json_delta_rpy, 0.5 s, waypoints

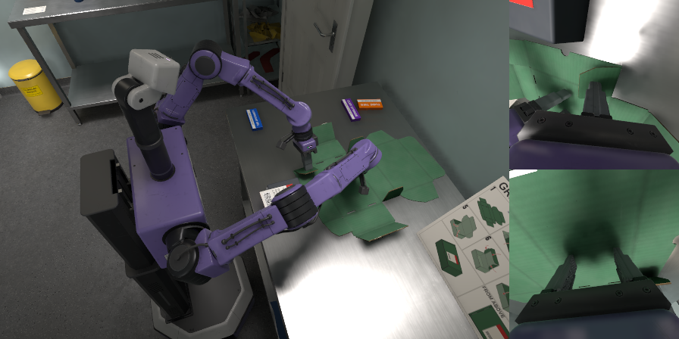R 626 -35 918, -1 26 -96, -100 -5 0, 69. L 521 43 945, 10 -35 -93, -2 93 -35, 0. Base. Camera 135 -602 1891, 17 58 -80, 95 -30 -2

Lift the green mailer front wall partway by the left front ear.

{"right": {"position": {"x": 0.2, "y": 0.1, "z": -13.9}, "rotation": {"roll": -0.1, "pitch": 0.1, "yaw": 0.1}}, "left": {"position": {"x": -34.0, "y": 55.4, "z": 32.3}, "rotation": {"roll": 16.7, "pitch": 0.7, "yaw": 1.5}}}
